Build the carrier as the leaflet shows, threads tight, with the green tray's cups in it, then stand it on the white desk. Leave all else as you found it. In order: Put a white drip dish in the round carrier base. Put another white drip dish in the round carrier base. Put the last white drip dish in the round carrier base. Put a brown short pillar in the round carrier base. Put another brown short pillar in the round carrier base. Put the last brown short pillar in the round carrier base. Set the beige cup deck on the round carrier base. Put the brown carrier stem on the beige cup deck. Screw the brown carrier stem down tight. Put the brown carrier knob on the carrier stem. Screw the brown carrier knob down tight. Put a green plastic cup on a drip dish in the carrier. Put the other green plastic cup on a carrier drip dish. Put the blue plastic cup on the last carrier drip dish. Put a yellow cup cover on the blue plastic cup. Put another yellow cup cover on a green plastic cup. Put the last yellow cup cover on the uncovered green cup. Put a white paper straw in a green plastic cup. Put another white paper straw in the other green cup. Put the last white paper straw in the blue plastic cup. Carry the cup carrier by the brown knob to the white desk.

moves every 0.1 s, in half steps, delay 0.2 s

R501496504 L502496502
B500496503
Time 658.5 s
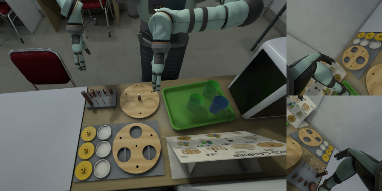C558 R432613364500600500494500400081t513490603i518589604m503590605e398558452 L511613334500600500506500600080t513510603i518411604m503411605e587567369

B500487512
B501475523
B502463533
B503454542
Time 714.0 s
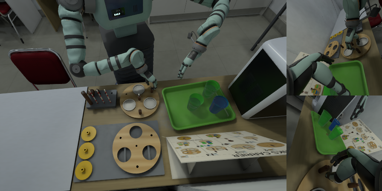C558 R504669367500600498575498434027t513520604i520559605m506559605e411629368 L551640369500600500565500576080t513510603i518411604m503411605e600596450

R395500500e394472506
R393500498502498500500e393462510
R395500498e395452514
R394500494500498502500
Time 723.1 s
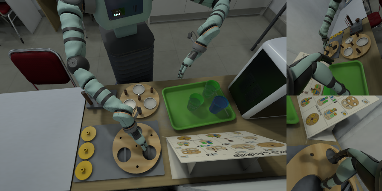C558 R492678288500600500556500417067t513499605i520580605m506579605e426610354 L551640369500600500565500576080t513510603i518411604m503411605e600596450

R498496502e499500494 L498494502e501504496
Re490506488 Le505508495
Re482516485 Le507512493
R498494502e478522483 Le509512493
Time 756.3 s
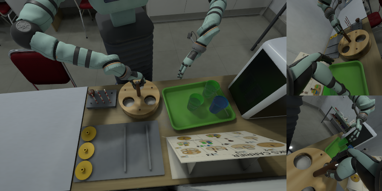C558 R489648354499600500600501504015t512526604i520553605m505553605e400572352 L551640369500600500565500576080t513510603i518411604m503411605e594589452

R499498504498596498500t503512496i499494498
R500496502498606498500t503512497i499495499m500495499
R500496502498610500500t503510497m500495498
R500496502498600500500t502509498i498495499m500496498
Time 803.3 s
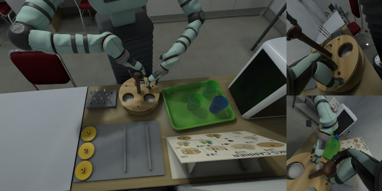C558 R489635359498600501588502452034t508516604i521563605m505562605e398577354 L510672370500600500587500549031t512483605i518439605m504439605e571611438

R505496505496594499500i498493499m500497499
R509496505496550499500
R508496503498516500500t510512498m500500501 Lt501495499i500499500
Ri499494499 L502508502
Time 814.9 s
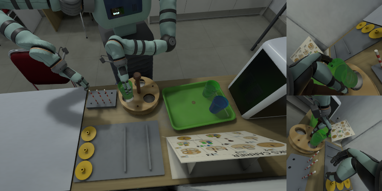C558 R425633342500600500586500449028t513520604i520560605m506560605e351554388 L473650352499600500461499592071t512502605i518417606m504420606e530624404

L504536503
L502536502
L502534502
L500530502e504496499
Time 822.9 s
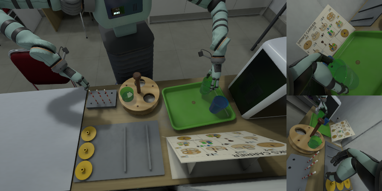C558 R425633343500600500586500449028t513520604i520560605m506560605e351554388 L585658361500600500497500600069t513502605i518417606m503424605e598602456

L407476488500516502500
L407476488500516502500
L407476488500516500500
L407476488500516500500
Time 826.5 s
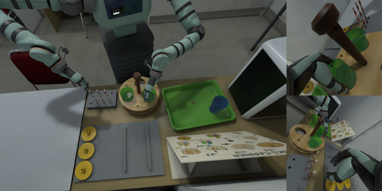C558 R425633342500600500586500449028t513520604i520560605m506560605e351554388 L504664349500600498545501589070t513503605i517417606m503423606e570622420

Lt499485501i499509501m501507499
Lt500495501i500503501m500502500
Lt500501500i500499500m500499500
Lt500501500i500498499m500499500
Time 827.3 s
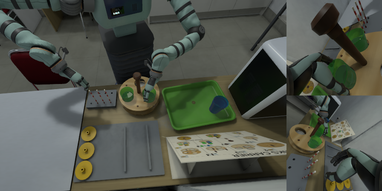C558 R425633342500600500586500449028t513520604i520560605m506560605e351554388 L504664349500600499545501589077t513508604i518415606m503420606e570622420

L514456500t500503499i500495498
L531466499500498500500t500502500
L559482495500496500500
L584494491500494500500
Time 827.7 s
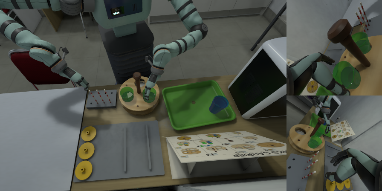C558 R425633342500600500586500449028t513520604i520560605m506560605e351554388 L507656349500600498544501590080t513511603i517415605m503411606e573618419

L599502489500492500500
L601502489500492500500
L601502489502494500500
L601500489500494500500
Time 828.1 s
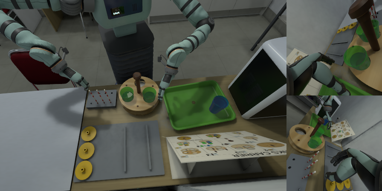C558 R425633342500600500586500449028t513520604i520560605m506560605e351554388 L527656346500600499540501592080t513511603i517415605m503411606e583613426

L601500489500494500500
L601500489500494500500
L601498489500494498500e516486517
L601498489500494498500
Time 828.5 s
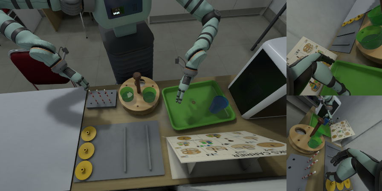C558 R425633342500600500586500449028t513520604i520560605m506560605e351554388 L550657343499600499536501593080t513511603i517415605m503411606e589608432

L601500489500494500500
L601498489500494500500
L599496489500494500500
L599496489500494498500
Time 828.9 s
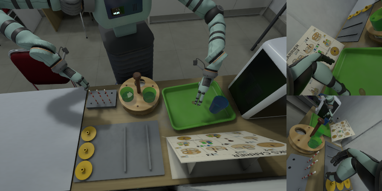C558 R425633342500600500586500449028t513520604i520560605m506560605e351554388 L572657340499600500532501595080t513511603i517415605m503411606e591605433

L597498489500494498500
L589500489500492498500
L564510494500494498500
L537516498
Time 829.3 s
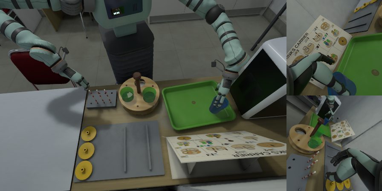C558 R425633342500600500586500449028t513520604i520560605m506560605e351554389 L594657337499600500527500596080t513511603i517415605m503411606e590603430

L516510500
hold
hold
L500498502500498500500
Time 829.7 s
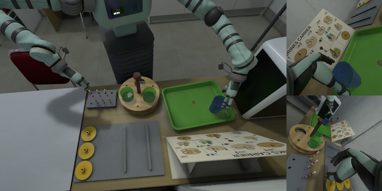C558 R425633342500600500586500449028t513520604i520560605m506560605e351554389 L599660336500600500526500596080t513511603i517415605m503411606e589604428

L500498502
L498506502
L494520501
L494530501
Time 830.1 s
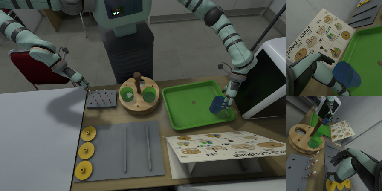C558 R425633343500600500586500449028t513520604i520560605m506560605e351554389 L599661336500600500525500597080t513511603i517415605m503411606e589604427

L496532501498498500500
L498524502t500493501i500503500m500505499
L500512502i500498499
Lt500498501m500504500
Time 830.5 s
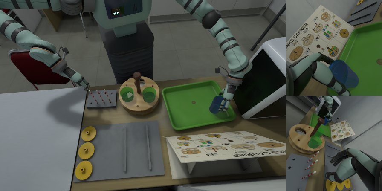C558 R425633342500600500586500449028t513520604i520560605m506560605e351554389 L598668336500600500525500597080t513510603i517415606m503412606e586608426

Lm500506500
L502504502t500498501
Lm500505500
Lt499500500m500505500
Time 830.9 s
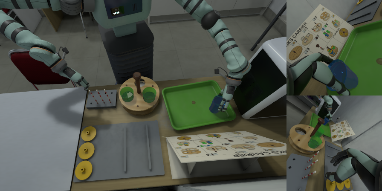C558 R425633343500600500586500449028t513520604i520560605m506560605e351554388 L598668336500600500525500597080t513509604i517414605m503418605e586608426

Lm500505500
Lm500505500
Lt500494502i500499500m500500501
Lt500486503i500504501m500502500
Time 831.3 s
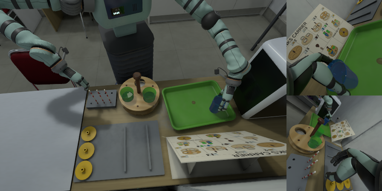C558 R425633343500600500586500449028t513520604i520560605m506560605e351554389 L598668336500600500525500597079t513511603i517414605m503424605e586608426

Lt500478503i500509502m500506499
L500498502t500476503i500514503m500509499
Lm500510499
L500488502t499482502m500511499
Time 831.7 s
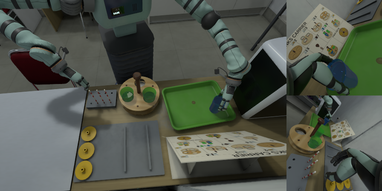C558 R425633343500600500586500449028t513520604i520560605m506560605e351554388 L598668336500600500525500597071t513504605i518417606m503423605e586608426

L500470502
L493456503500502500500t500480502m501509499
L480452511500504500500t501478502m501508499
L460458522500508500500
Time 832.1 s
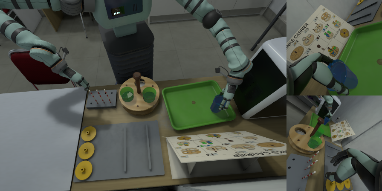C558 R425633342500600500586500449028t513520604i520560605m506560605e351554388 L598665336500600500525500597071t512505605i518418606m503424605e587607427

L436466533500512500500
L421474539500514500500
L417478542500514502500
L416478544500514502500
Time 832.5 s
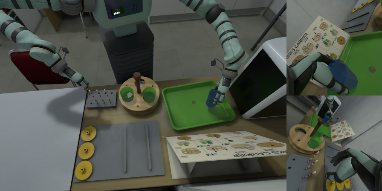C558 R425633343500600500586500449028t513520604i520560605m506560605e351554389 L585657342501600500532500595071t513504605i518417606m503424605e593604436

L414478544500514502500
L414480544502516502500
L416480544502516502500
L415480542502514502500
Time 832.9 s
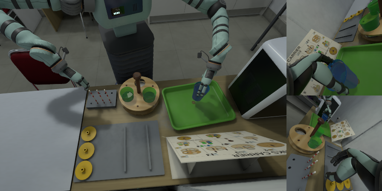C558 R425633343500600500586500449028t513520604i520560605m506560605e351554389 L567653352501600499542500591071t513504605i518417606m504424605e596602443

L415480542500514500500
L416480544500514500500
L416480544502514502500
L414480544502514502500
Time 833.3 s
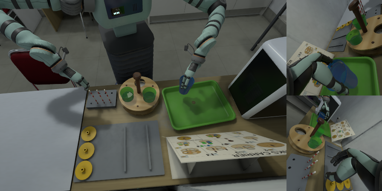C558 R425633342500600500586500449028t513520604i520560605m506560605e351554388 L548649361501600499552500586071t513504605i518417606m504424605e596602444

L414482544500514502500
L414484544500514500500
L415484542500514500500
L415488542502514502500
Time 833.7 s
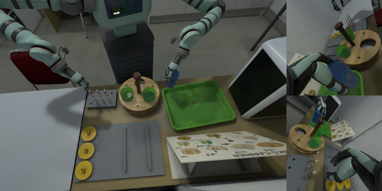C558 R425633342500600500586500449028t513520604i520560605m506560605e351554388 L529646370501600499560500580071t513504605i518417606m504424605e595604442

L415490542502514502500
L415492538500516500500
L414496533500516500500
L412498519500514502500
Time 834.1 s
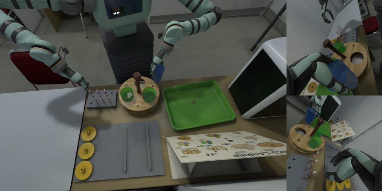C558 R425633342500600500586500449028t513520604i520560605m506560605e351554388 L510645379500600500569500573071t513504605i518417606m504424605e589610434

L413496499500514502500
L429502485500510500500
L458514481500506500500
L482514487
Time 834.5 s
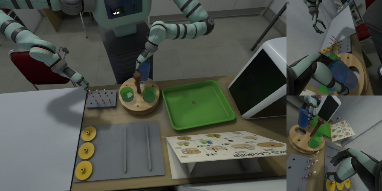C558 R425633342500600500586500449028t513520604i520560605m506560605e351554388 L492646379501600500575500566071t513504605i518417606m504424605e577615421

L496504497
hold
hold
hold
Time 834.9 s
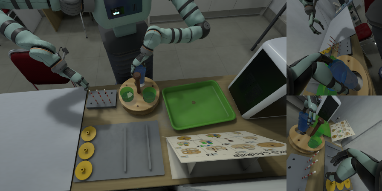C558 R425633342500600500586500449028t513520604i520560605m506560605e351554388 L490648378500600500576500565071t513504605i518417606m504424605e575617420

hold
hold
hold
hold
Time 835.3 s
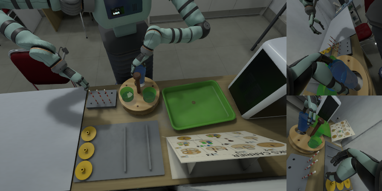C558 R425633342500600500586500449028t513520604i520560605m506560605e351554388 L490648377500600500576500565071t513504605i518417606m504424605e575617420

hold
hold
L500496502
hold
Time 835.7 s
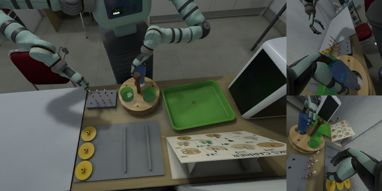C558 R425633342500600500586500449028t513520604i520560605m506560605e351554388 L490648378500600500576500565071t513504605i518417606m504424605e575617420

hold
hold
hold
hold
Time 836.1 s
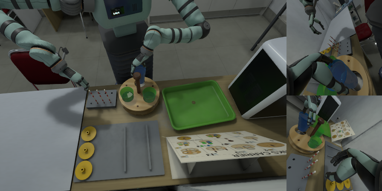C558 R425633342500600500586500449028t513520604i520560605m506560605e351554388 L490648377500600500576500565071t513504605i518417606m504424605e575617420

hold
hold
hold
hold
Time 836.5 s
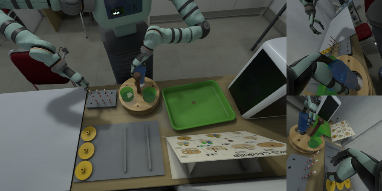C558 R425633342500600500586500449028t513520604i520560605m506560605e351554388 L490648377500600500576500565071t513504605i518417606m504424605e575617420

hold
L500510502
L497526504502500502500
L499534504
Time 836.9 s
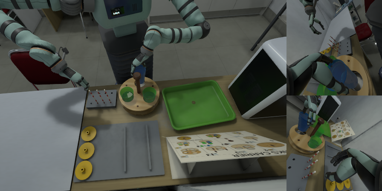C558 R425633342500600500586500449028t513520604i520560605m506560605e351554388 L490648377500600500576500565071t513504605i518417606m504424605e575617420

L501536504
L499536504
L500536502
L502532502e491524519
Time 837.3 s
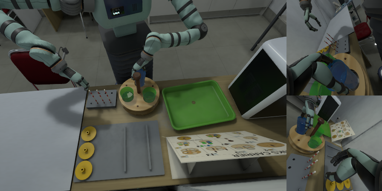C558 R425633342500600500586500449028t513520604i520560605m506560605e351554388 L489657378499600501576500565071t513504605i518417606m504424605e574621423

L502526502e491520517
L501514504e497508508
L502502502
hold
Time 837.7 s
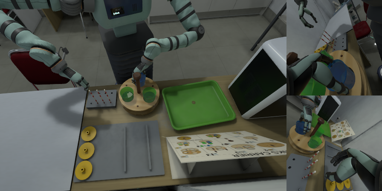C558 R425633342500600500586500449028t513520604i520560605m506560605e351554388 L489664378499600501576500565071t513504605i518417606m504424605e572626427

hold
L502500502
hold
hold
